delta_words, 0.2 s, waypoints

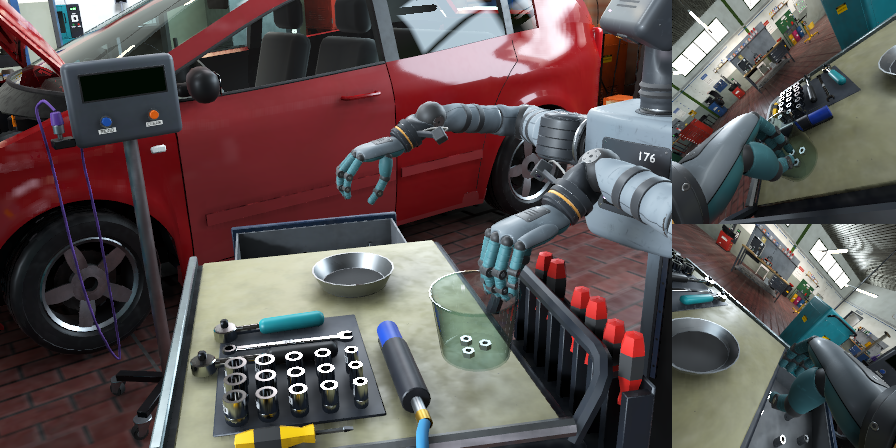R 25 427 1334, -35 93 -11, -89 -37 -27, 41, tips 15 19 124, 21 75 125, 4 75 125, -13 76 122, -27 77 109. L 211 439 895, -26 96 -10, 91 28 32, 0, tips 16 -38 124, 21 -56 126, 4 -49 124, -13 -49 122, -28 -53 110. Camera 687, -2 34 94, 100 6 0

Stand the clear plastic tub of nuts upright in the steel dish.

R tipaway 0 open 1t500500500i500499500m500500500r500499500l500500500 L right 1 up 27 away 1t499488496i499509497m500500500r500502499l501501500
